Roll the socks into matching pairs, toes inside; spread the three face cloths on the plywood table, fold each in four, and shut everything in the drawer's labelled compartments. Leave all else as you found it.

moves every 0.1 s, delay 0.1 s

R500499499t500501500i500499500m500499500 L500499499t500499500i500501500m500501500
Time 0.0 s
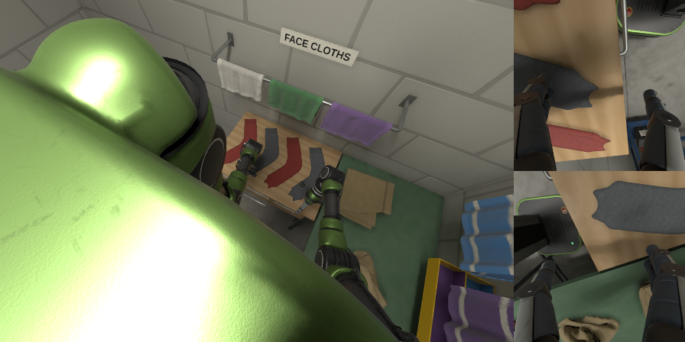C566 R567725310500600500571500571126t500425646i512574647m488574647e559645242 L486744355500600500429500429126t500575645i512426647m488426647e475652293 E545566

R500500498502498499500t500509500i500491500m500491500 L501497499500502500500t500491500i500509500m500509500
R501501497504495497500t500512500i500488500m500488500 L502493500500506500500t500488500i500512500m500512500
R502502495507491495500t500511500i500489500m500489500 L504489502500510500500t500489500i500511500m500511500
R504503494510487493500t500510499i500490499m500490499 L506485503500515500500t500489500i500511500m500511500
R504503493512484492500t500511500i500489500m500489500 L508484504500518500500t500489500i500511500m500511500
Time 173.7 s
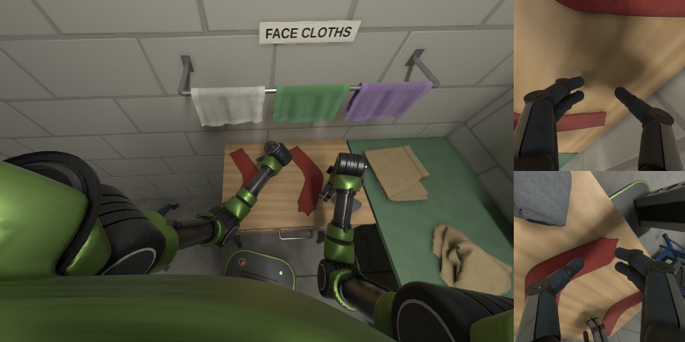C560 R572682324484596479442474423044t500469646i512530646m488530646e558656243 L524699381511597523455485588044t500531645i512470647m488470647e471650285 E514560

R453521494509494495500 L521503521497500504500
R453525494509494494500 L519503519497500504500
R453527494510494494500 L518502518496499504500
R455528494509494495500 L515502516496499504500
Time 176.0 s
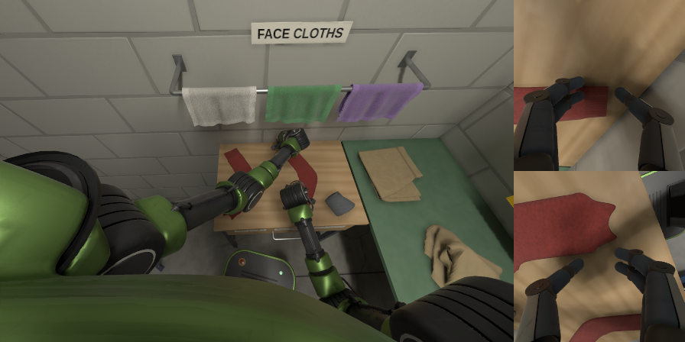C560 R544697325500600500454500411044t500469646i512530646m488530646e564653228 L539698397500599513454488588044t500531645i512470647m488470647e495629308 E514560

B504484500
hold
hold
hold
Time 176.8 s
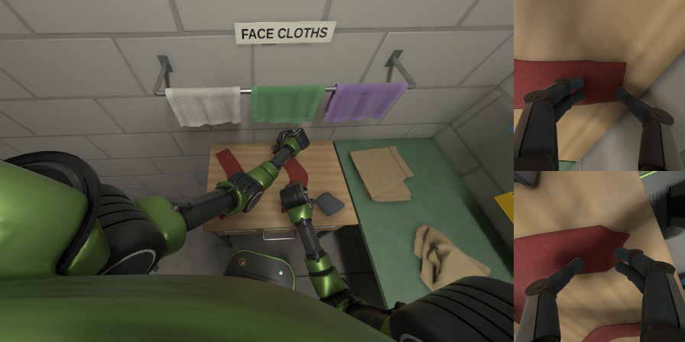C560 R537701323500600500453500412044t500469646i512530646m488530646e557657226 L534702395500599513455488588044t500531645i512470647m488470647e488633306 E514560

L497498499
hold
hold
hold
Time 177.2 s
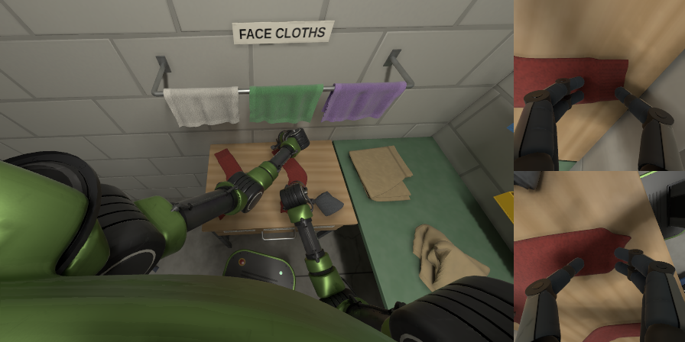C560 R539701322500600500452500412044t500469646i512530646m488530646e556657225 L535702395499599514455488589044t500531645i512470647m488470647e489633306 E514560

hold
R500503499 L500502500496500500500
R500506500 L500504500493500499500
R500509500 L500506502490500499500
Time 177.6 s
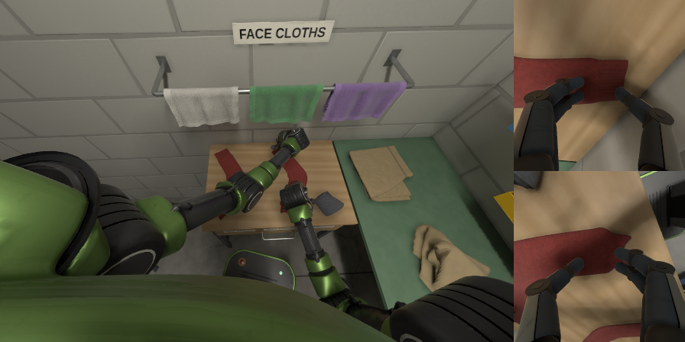C560 R539701322500600500452500412044t500469646i512530646m488530646e556657225 L536702395499599513456488589044t500531645i512470647m488470647e489633307 E514560

R500510500 L500505502490500499500
L500503501492500500500
L500501499
R499501499
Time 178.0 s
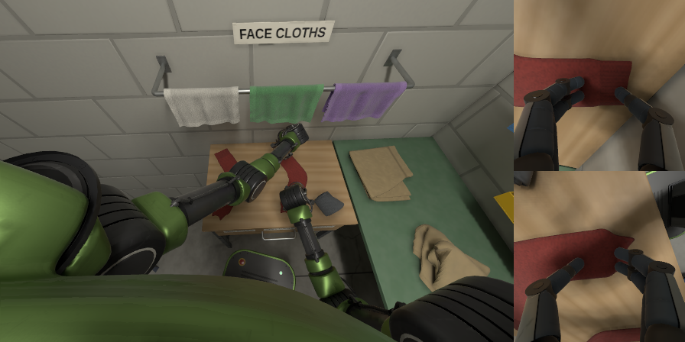C560 R537704323500600500453500412044t500469646i512530646m488530646e555657225 L533704395500600502455498589044t500531645i512470647m488470647e490626313 E514560

R499500499
hold
hold
L499500499
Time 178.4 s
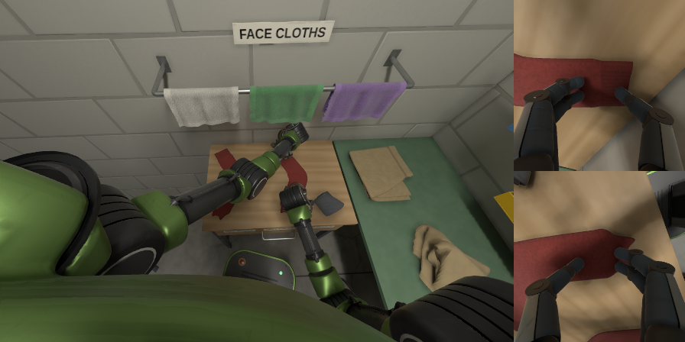C560 R537704323500600500453500412044t500469646i512530646m488530646e555657225 L533704395500600500455500589044t500531645i512470647m488470647e490625313 E514560

R500501500 L499501499
R500502499 L499502499
R499503499 L499502499
R499503499 L499503499
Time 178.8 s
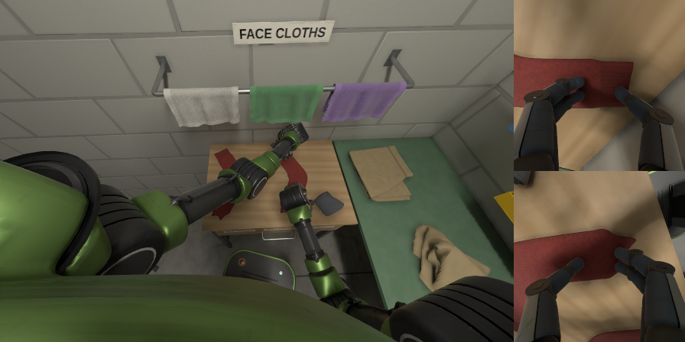C560 R537705323500600500453500412044t500469646i512530646m488530646e555657225 L533705395500600500455500589044t500531645i512470647m488470647e490625314 E514560

hold
R500502499 L499503499
R500502499 L499503499
R500503499 L499503499
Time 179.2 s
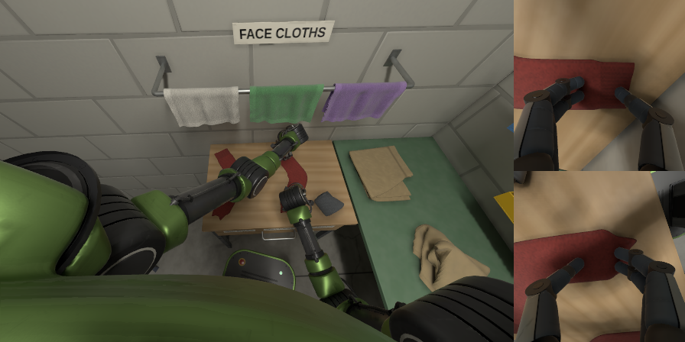C560 R537706323500600500453500412044t500469646i512530646m488530646e555657225 L533706395500600500455500589044t500531645i512470647m488470647e491624314 E514560

R499503500
R499503500 L499502499
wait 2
Ri500501501 Lm500499500
Rm500500501
Rt500501500i500500501 Lm500500501
R500503500t500505500i500495500m500496500 L500502498t500495500i500505500m500504500
R501502501m500495500 L500502497
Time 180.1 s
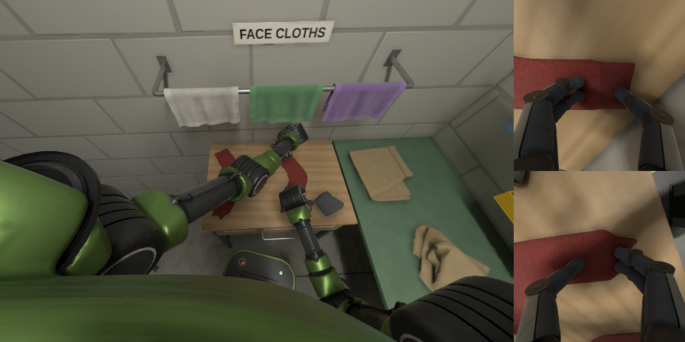C560 R537706323500600500453500412044t500469645i512530647m488530647e555657226 L533706396500600500455500589044t500531645i512470646m488470646e491623315 E514560

R501502502t500505500i500495500 L501502496m500505500
R501502502t500505500i500495500m500495500 L501501496t500496500i500505500m500504500
R501502502t500505500i500495500m500495500 L501501495t500496500m500504500
R501502502t500505500i500495500m500495500 Lt500496500i500504500m500504500
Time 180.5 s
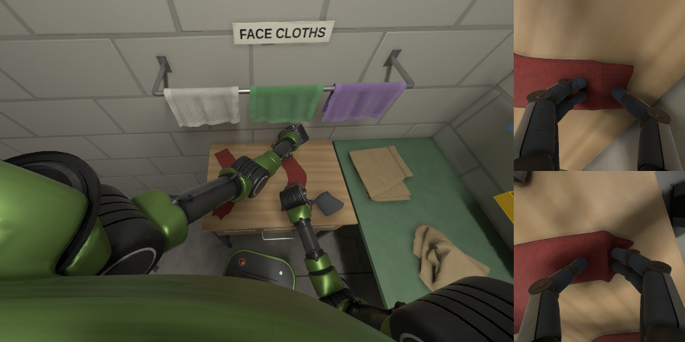C560 R537706324500600500453500412035t500474645i512525646m488526646e555657226 L534706395500600500455500589035t500526645i512475646m488474646e491624315 E514560

R501502503t500505500i500495500m500496500 L500502495t500496500i500504500m500504500
R502502503t500505500i500496500m500496500 L500502495t500496500i500504500m500504500
R502502503t500505500i500496500m500496500 L501501495t500496500i500504500m500504500
Rt500505500i500496500m500496500 L501502495t500496500i500504500m500504500
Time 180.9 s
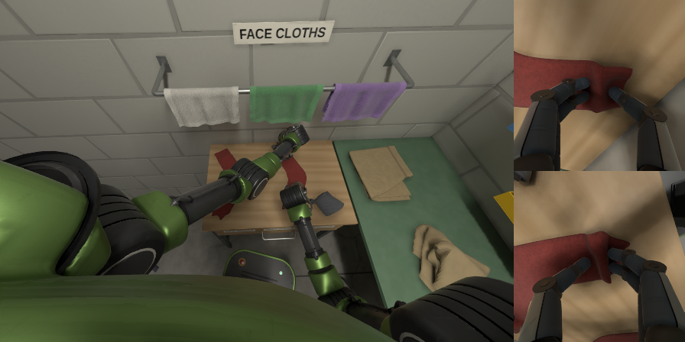C560 R538706325500600500453500412025t500478645i512520646m488521646e555657227 L534706394500600500455500589027t500522645i512478646m488478646e491625313 E514560

R501502502t500504500i500496500m500496500 L501502495t500496501i500504501
R501502502t500504500i500496500m500496500 L501502495t500496501i500504501m500503501
R502502503t500504500i500496500m500496500 L501502494t500496500i500504500m500503500
R502502503t500504500i500496500m500496500 L501502494t500495500i500505500m500504501
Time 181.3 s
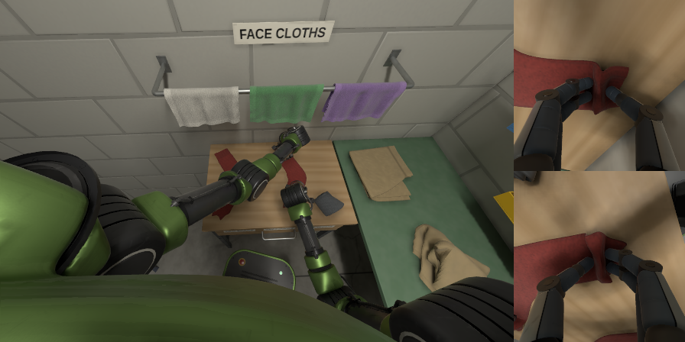C560 R538706326500600500453500412015t500484645i512516646m488516646e555657228 L535706393500600500454499589018t500518646i512483647m488483646e491626313 E514560

R502502503t500504500i500496500m500496500 L501502494t500494500i500505500m500504500
R501502502t500504501i500496501m500496501 L501502495i500504500m500504500
R501502501t500504501i500496501m500496501 L500502495t500495500i500505500m500504500
Rt500504500i500496500m500496500 Lt500495500i500505500m500504500
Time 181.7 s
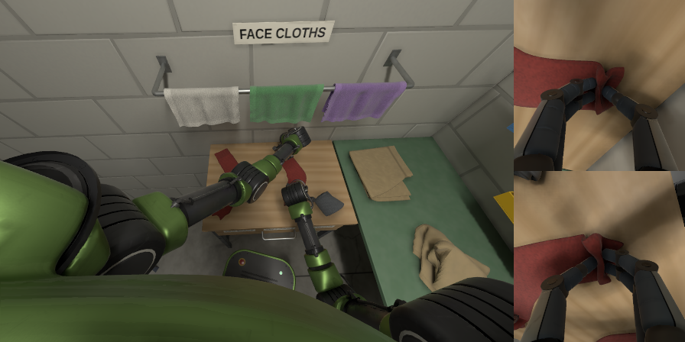C560 R539706327500600500453500412006t500489645i512511646m488512646e554657229 L535706392500600501455499589007t500512646i512488647m488487646e491627311 E514560

Rt500505500i500495500m500495500 Lt500495500i500505500m500504500
Rt500505500i500495500m500495500 Lt500495500i500505500m500504500
R500502499t500501500i500495500m500495500 L499503498t500494500i500506500m500505500
Rt500500499i500494499m500494499 Lt500499499i500506499m500505500
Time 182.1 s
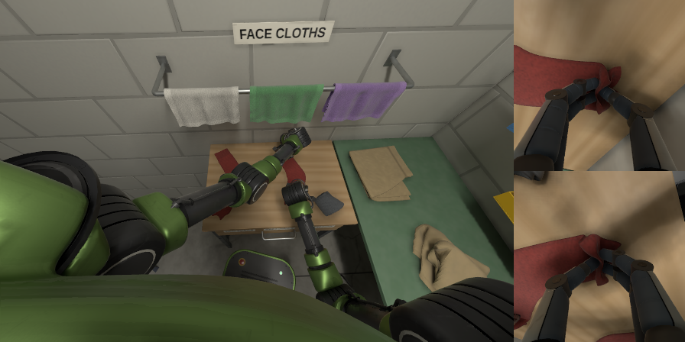C560 R539706328500600501453500412000t500492646i512508647m488509647e554657229 L536706391500600501455499589000t500508646i512492647m488491647e491627311 E514560

Ri500493499m500493499 L499503498i500502499m500506500
Ri500493499m500493499 Lm500507500
Rt500508497i500495497m500495497 Lm500507499
Rt500519491i500488493m500488493 Lt500491497i500507498m500506497
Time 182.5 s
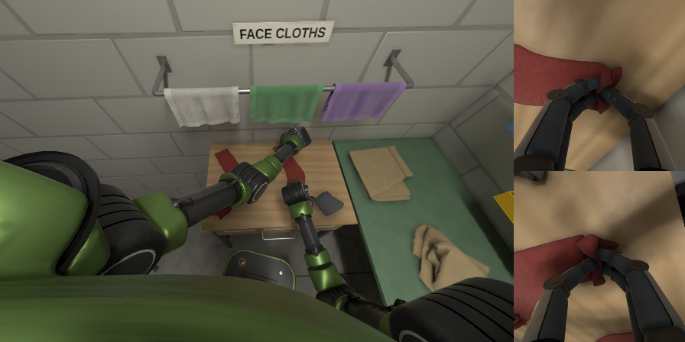C560 R539706328500600500453500412000t500489646i512505648m488505648e554657229 L536706391500600500455499589000t500509646i512493647m488494648e491627311 E514560

Rt500528485i500481489m500481489 Lt500481491i500515494m500513493
Rt500528483i500479488m500479488 Lt500473484i500522489m500519488
Lt500472483i500523488m500521488
hold
Lt500474484i500522488
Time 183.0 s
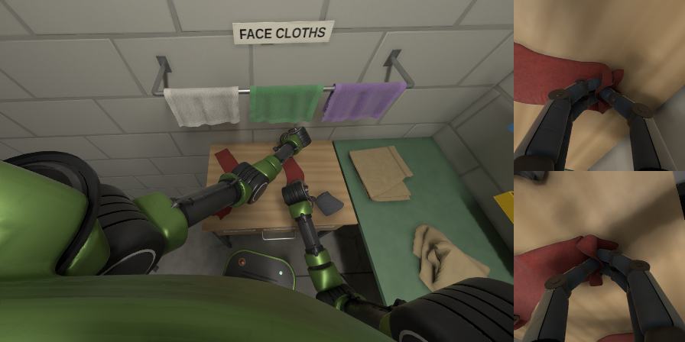C560 R539706328500600500453500412000t500492645i512504646m488505646e554657229 L536706391500600500454500589000t500507645i512494647m488495647e491627311 E514560

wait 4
R500498499500500501500 L499499498503500499500
R500494499501500503500 L499495498506500499500
R500488500503500505500 L499488498510500499500
R500482500505500507500 L499482498513499499500
R500478500505500508500 L499478498515499499500
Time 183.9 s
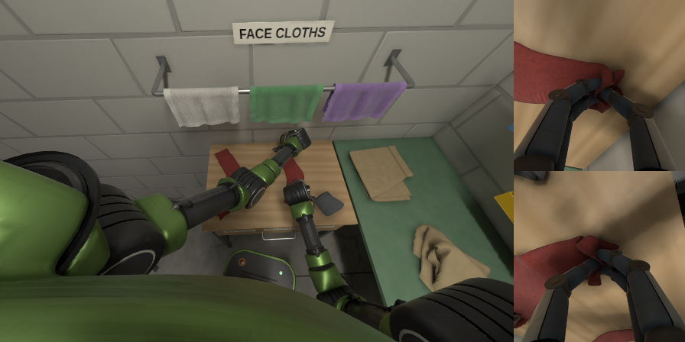C560 R539705327498600501453500412000t500492645i512504646m488505646e554657228 L536705391500600504454497589000t500507645i512494647m488495647e489631307 E514560

R500477501506500508500 L499477498516499499500
R500476502506501508500 L498476499515500498500
R500476503505501508500 L498476501515500498500
R500475504505501508500 L499475502515499498500
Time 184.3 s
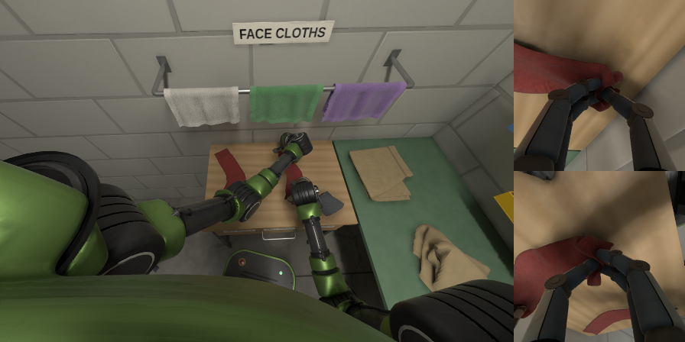C560 R539697328488599508453501412000t500492645i512504646m488505646e555657225 L535698391502597523453481586000t500507645i512494647m488495647e485638299 E514560

R500475504505501509500 L499475502515499498500
R500474505505501509500 L499474502514499497500
R500474506505501509500 L499474503514499497500
R500474506505501508500 L499475504513499498500
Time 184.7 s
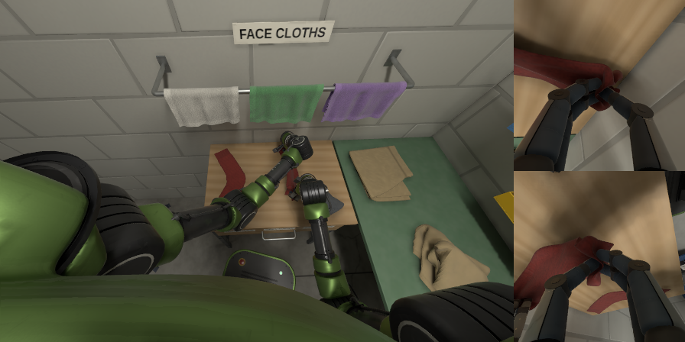C560 R539690330480597513452502412000t500492645i512504646m488505646e555657224 L535690392504593537452469582000t500507645i512494647m488495647e481643294 E514560

R500476506505501508500 L499477504512499498500
R500480505504501506500 L499480503510499498500
R500485504503501505500 L499484502507500498500
R499490502 L499490501505500499500
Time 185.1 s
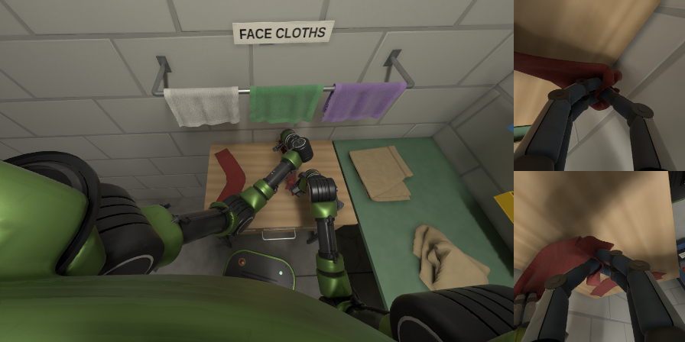C560 R539682332470594519451502413000t500492645i512504646m488505646e554657225 L535682394506586550450459577000t500507645i512494647m488495647e480645291 E514560

hold
hold
hold
hold
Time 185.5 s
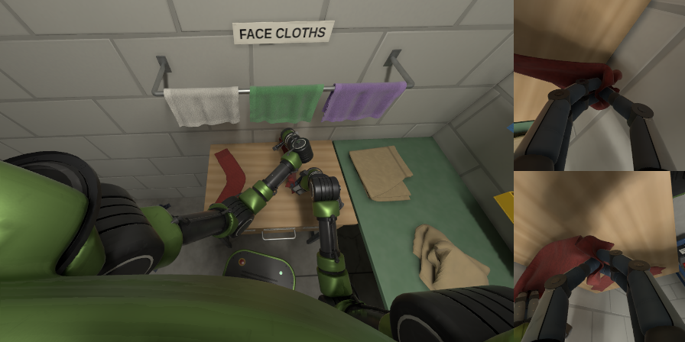C560 R539679333467592521450502413000t500492645i512504646m488505646e554657225 L535679395507583555450455574000t500507645i512494647m488495647e479645290 E514560

B498504500
B494513500
B489525500
B484536500
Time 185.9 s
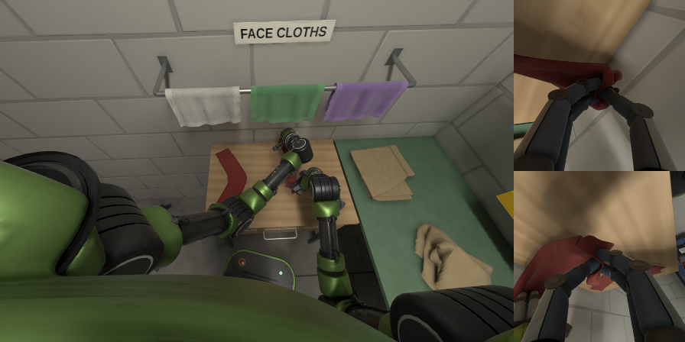C560 R537679333467592521450502413000t500492645i512504646m488505646e552657225 L533679394506583555450455574000t500507645i512494647m488495647e477645290 E514560

B479546500
R496499499 B476553500
B474556501
B475555501
